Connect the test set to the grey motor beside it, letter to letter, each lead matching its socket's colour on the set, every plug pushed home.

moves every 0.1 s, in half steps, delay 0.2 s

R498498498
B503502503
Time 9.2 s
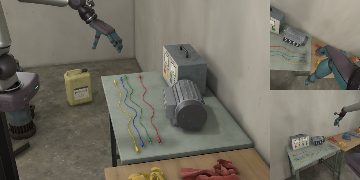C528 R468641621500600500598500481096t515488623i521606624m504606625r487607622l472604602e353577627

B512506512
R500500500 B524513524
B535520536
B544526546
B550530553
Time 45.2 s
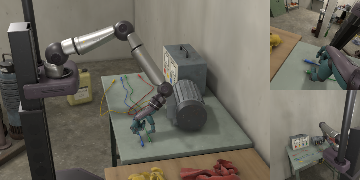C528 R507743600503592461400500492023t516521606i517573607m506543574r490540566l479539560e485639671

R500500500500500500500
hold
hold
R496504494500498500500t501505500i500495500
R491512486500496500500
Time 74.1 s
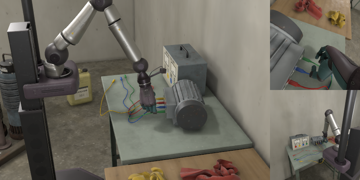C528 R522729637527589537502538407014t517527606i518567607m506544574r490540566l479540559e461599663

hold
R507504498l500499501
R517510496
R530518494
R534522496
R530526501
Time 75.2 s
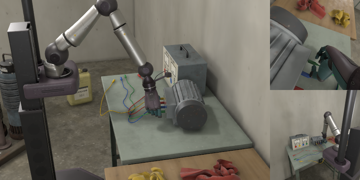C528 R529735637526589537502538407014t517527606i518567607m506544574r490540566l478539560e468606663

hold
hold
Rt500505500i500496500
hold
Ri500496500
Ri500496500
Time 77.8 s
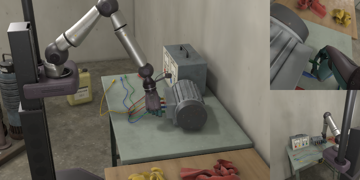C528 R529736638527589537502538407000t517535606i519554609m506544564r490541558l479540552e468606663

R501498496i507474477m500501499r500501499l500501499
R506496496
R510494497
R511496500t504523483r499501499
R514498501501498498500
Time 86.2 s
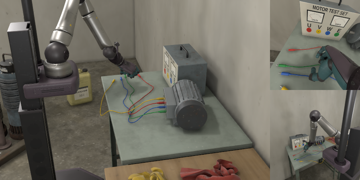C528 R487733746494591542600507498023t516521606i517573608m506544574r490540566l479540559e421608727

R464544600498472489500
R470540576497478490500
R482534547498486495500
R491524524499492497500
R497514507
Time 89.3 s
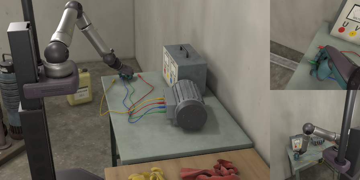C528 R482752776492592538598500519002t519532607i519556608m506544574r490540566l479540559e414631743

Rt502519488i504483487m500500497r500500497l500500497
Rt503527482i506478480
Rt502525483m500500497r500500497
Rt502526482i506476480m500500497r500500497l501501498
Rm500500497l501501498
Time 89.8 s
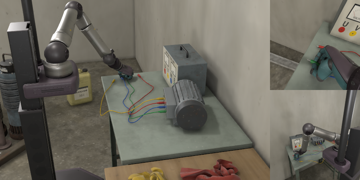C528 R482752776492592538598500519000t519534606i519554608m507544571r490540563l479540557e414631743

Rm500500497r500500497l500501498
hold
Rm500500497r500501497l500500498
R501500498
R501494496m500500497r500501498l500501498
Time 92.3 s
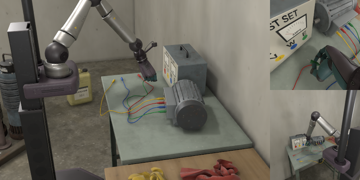C528 R525732719514587547539539416001t519534606i519554609m507546562r490544555l478542551e448609713

R557532458505530508500
R548524476502518505500
R534518490
R523510496500504500500
R511504498
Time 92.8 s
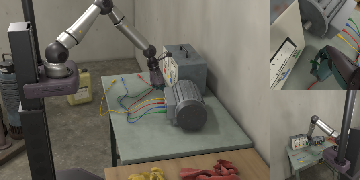C528 R538738710519587546517544412001t519534606i519554609m507546562r490544555l478542551e460618710

hold
hold
hold
hold
hold
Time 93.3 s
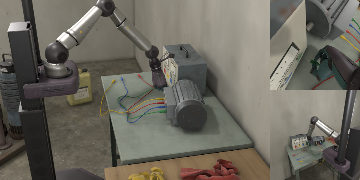C528 R539739710519587546517544412001t519534606i519554609m507546562r490544555l478542551e460619710

hold
R503498499
R518496503502500494500
R536496507502500490500
R538496508502500490500
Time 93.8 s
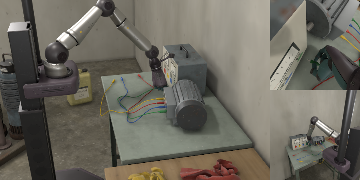C528 R540739710520586546517544412001t519534606i519554609m507546562r490544555l478542551e461620710

R528498505
R518496503501500496500
R513498501
hold
hold
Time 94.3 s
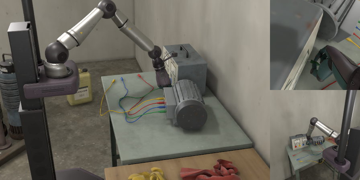C528 R547739712524585547519544412001t518534606i519554609m507546562r490544555l478542551e462622710

R501498498t502513493i504485489
Rt502516491i504483487r500500501
Rt503519489i505481485
Rt502521487i505479483
R503498499501500503500t503525483i506476479
R504496500500500504500t504526482i507475478
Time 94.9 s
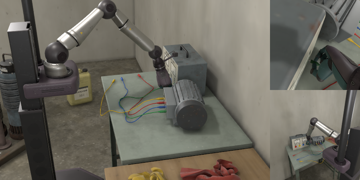C528 R547739712524585547519544412001t519534606i519554608m507546562r490544556l478542551e462623710

R508496501
R512496502499500504500
R514498503
R514498503
R518496505
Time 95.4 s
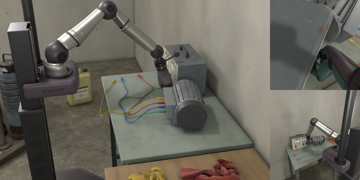C528 R548739712521586547518544412000t519535606i519554608m507546562r490544556l478542551e464624710

R520496504
R519496505
R521496506
R525496508
R501500498500500500500t504525482i507475479
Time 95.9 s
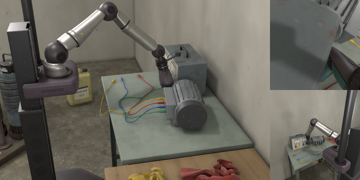C528 R550739713521586547517544412000t518535606i519555608m507546562r490544556l478542551e465625710

R499498497501500498500
hold
hold
hold
hold
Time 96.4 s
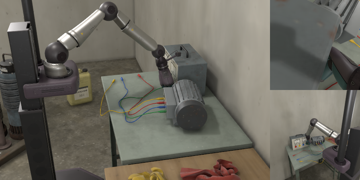C528 R550739713522586547517544412000t517535606i519555608m507546562r490544556l478542551e464625710

R500498500
R498498499
R494498498
hold
Rt503524483i506476481r500500499
Rt502520486i505479484m500500499l500501499
Rt501516490i504483488r499501498l500501498
Rr499500499l501501499
Rt502519488i505481486l501500500
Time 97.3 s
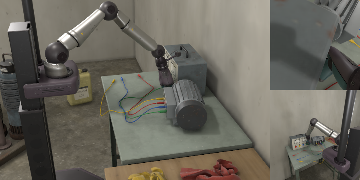C528 R550739713522586547518544412000t518535606i519555609m507546562r490544555l477542550e464624710

R496498499t500510495i502489494
Rt500501500i500499500r501500500l499500500
R498498499t500498500i499502500
R502498501t500496500i498504499
R500496500t499490499i498512498m500499503r500499502l501500501
R497492497t498485500i497520497m500499506r500498506l502498505
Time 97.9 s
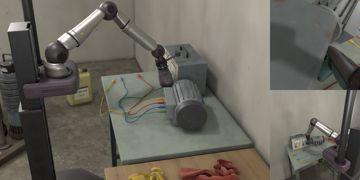C528 R549738713522586547517544412003t518533607i519557609m507546561r490544555l477543550e464624710

R490480492t499490501i498515499m500498509r500498504l502497506
R482464486t499496500i499506500m500498508r500498506l501498506
R465450486501494498500m500500506r499500504l500500503
R446442490500486496500m500500504r499500504l500500503
R428444502497474490500i500499500r500500502
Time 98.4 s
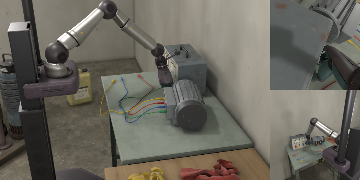C528 R548735712522586547518544412024t517520607i516574607m507543571r490541561l478540556e461619709

R411452519494462487500r500500502
R402464537492450482500r500500502
R394474551491440479500l501499501
R394486562490436477500r500499501
R393496570490432477500
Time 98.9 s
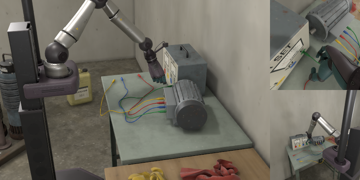C528 R531725715517586549542538418023t516520606i516573608m507543574r490541565l478540559e446604709

R395508577489432479500
R395516582489432479500
R396524584489432479500
R396528584491432479500
R400532581490432481500
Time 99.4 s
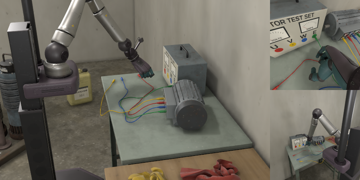C528 R509725731507588548582522447023t516520606i516573608m507543574r490540566l479539560e431602717

R401538578492432482500e449536555
R405544575494432483500e455544555
R408548572495432485500e462548554
R418548562497440486500e469550548
R433546551496450488500e475548542
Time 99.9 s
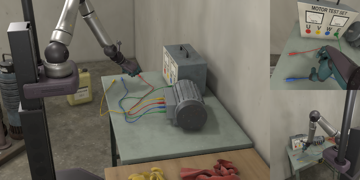C528 R487734749497590543600506494023t516520606i516573608m507543574r490540566l479539560e420609729

R452540535498466493500e484544535
R473530520500480496500e492532525
R486520508
hold
hold
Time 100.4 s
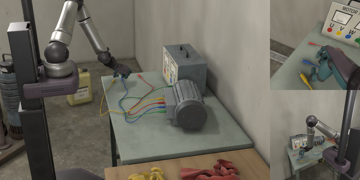C528 R476743758491592539597500523023t516520606i516573608m507543574r490540566l479539560e417618735

R499498497500500500500
hold
hold
R502504507t501505500i501495500
R504512517
R508522529i501495500
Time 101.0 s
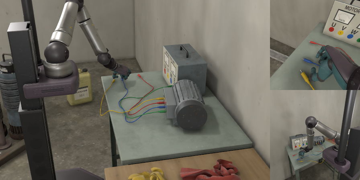C528 R475744758491592538597500524022t516521606i517572608m507543574r490540566l479539560e417618736

R510530536498500499500t500502500i500495500
R507532533i500495500
R503530525t500502500i500495500
R501522513t501503500i501495500
R500514506t501504500i501495500
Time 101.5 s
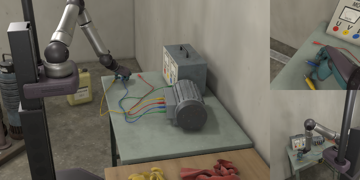C528 R477750765491592538597500524012t517526606i518564608m507543574r490540566l479539560e418624739

R499508502t500504500i500495500
R498504499t500504500i500495500
R499502497t500504500i501495500
R499502497t500504500i501495500
R499502497t500499500i500499500
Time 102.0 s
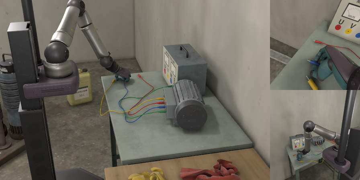C528 R477752766491592538597500524003t518532607i519556608m507543574r490540566l479539560e418627740

Rt501509495i502491494m500500499r500500499l500501499
Rt502519488i504483486m500500497r500500497l500500497
Rt503526483i505478481
Rm500500497r500500497l501500497
Rt504526483i506476481m500500497r500500497
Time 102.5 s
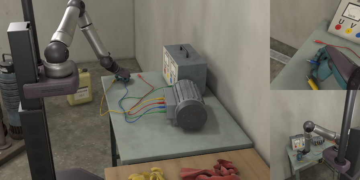C528 R477752766491592538597500524000t518534605i519555607m507543572r490540564l479539557e418627740

Rt504525484m500500497l501501498
Rm500500497r500500497l500501498
hold
R499496497m500500497r500501497l500500498
R501486498
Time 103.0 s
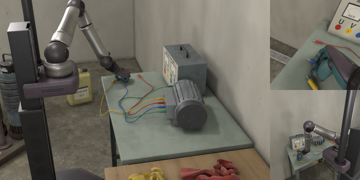C528 R477752766491592538597500524000t518535606i519555608m507543567r490540560l479540554e418627740

R501470496502502501500m500500497r500501498l500501498
R510450491501508503500e501454477
R523436479502518507500e507438464
R541428467504530512500t503524483i506476480m500501499r500501499l500501499
R560430450505542515500
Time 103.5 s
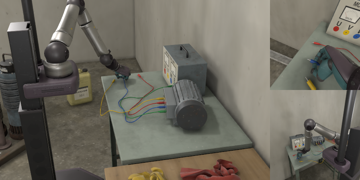C528 R479746765491592538598501519000t518535606i519555608m507543564r490541557l478541552e418620737

R572434442505552519500
R579440434505560521500m500501499r499501499
R581448435507564522500
R578460438505564521500
R574474441505564519500
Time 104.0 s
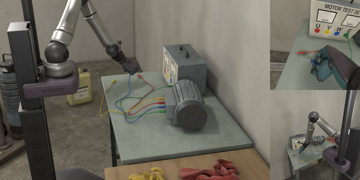C528 R494732753495589545597515482000t518535606i519555608m507545563r490542556l478542551e427606724

R569486445504564519500
R565496448504566519500
R563502449502566518500
R563506449504566519500
R565512448505566519500
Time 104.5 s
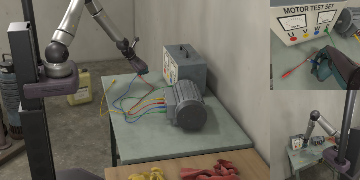C528 R508729743503588548578528444000t518535606i519555608m507545562r490543556l478542551e432605720

R566518446506564517500e554536499
R567524444508562518500e564542495
R565528448509558516500e566544491
R565530454507550516500e565548493
R560528467506536511500e558548495
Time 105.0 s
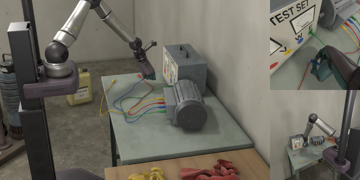C528 R524733731515587547535540415000t518535606i519555608m507545562r490543556l478542551e444614721

R552524482503524508500e547544495
R540518492e534536496
R527512497e522526498
R515506499e513516501
hold
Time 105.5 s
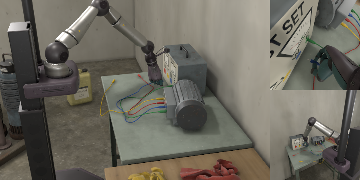C528 R535739727519587546517544412000t518535606i519555608m507545562r490543556l478542551e453622720

hold
hold
R516496502502502494500i506475479
R534494507504502491500
R538494506502500490500
R528496505
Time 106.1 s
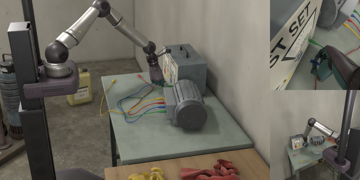C528 R538739728520586547517544412000t518535606i519555608m507545562r490543556l478542551e455624720

R517498500
R513498501501500498500
hold
hold
hold
